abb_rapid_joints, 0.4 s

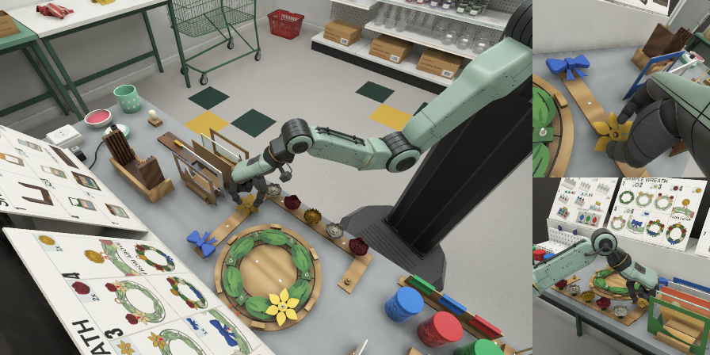R joints 19 27 89 -5 -78 25, 725 -215 39, 12 14 -98, 75 -66 0, 18, tips 20 29 148, 21 81 150, 8 53 80, -14 49 72. Torso joints 630. Camera 933 227 711, -34 -56 -76, -86 52 1
MoveAbsJ [19.4,27.3,88.9,-5.0,-78.2,25.1], vmax, fine, tool0;
g_MoveTo 18.5;
Set_thumb [19.7,29.2,148.4];
Set_index [20.7,81.0,149.6];
Set_middle [8.2,52.5,79.8];
Set_ring [-13.5,49.4,71.7];
Set_torso [630.2];

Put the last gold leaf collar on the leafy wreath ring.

MoveAbsJ [14.9,31.8,87.0,-7.8,-81.4,28.9], vmax, fine, tool0;
g_MoveTo 3.6;
Set_thumb [20.6,40.4,146.2];
Set_index [22.0,70.6,146.9];
Set_middle [8.2,53.4,76.2];
Set_ring [-13.5,50.7,67.4];
